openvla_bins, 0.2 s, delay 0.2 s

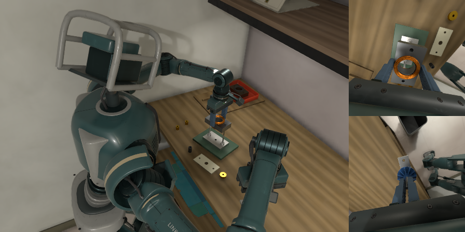R 215 226 779, 0 78 62, -99 9 -12, 7. L 187 18 1252, 0 78 62, -75 41 -52, 59. Base. Camera 930, 1 -78 -62

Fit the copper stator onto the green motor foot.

128 128 128 128 128 128 0 127 141 138 128 128 128 113 128 128 128
